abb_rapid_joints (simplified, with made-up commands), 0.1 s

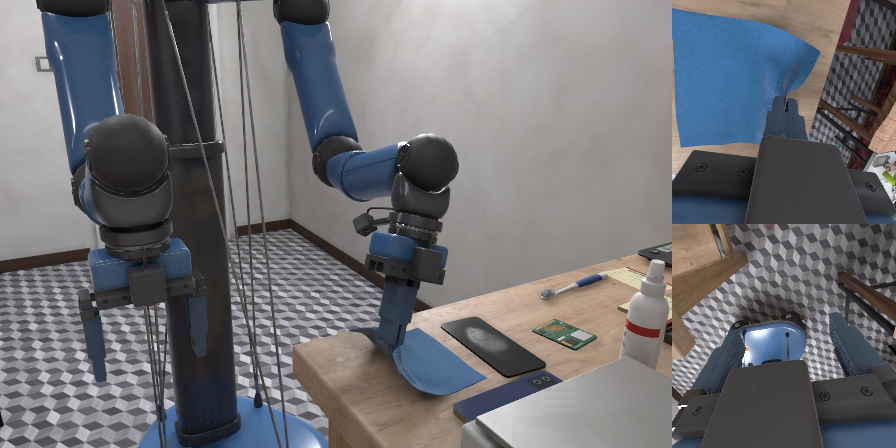R joints 0 31 84 0 -115 0, 601 -217 957, 0 0 -100, 0 -100 0, 94. L joints -8 33 74 18 -93 13, 658 67 936, 18 -34 -92, 1 -94 34, 2. Torso joints 709. Camera 1148 -282 1267, -84 46 -30, 48 88 0
T_ROB_R: MoveAbsJ [0.1,30.8,84.2,-0.1,-114.9,-0.1], v10, fine, tool0;
T_ROB_R: g_MoveTo 94.0;
T_ROB_L: MoveAbsJ [-7.9,32.8,73.7,18.0,-92.7,13.2], v10, fine, tool0;
T_ROB_L: g_MoveTo 2.3;
Set_torso [708.8];

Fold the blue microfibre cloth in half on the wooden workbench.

T_ROB_L: MoveAbsJ [-1.9,31.6,74.7,28.0,-93.0,9.9], v400, fine, tool0;
T_ROB_L: g_MoveTo 3.1;
